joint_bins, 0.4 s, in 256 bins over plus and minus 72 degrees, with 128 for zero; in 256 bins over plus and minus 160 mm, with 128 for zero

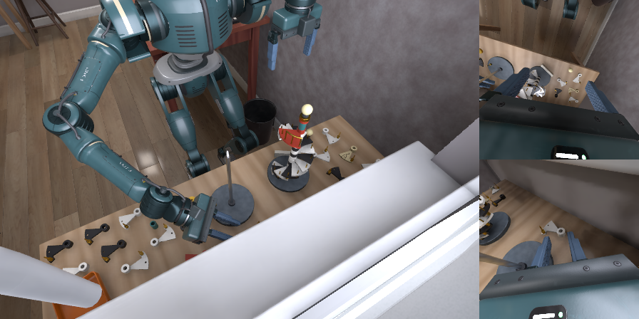R joints 68 49 -84 72 -53 28 -56, 648 -217 52, 58 63 -52, 74 -68 -1, 33. L joints 122 34 -94 102 -61 98 -111, 400 116 299, 0 0 -100, 0 100 0, 110. Torso joints 302. Base. Camera 833 -307 677, -49 29 -82, 53 85 -1

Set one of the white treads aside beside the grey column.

124 112 135 105 132 138 114 76 128 128 128 128 128 128 128 255 128 128 128 128
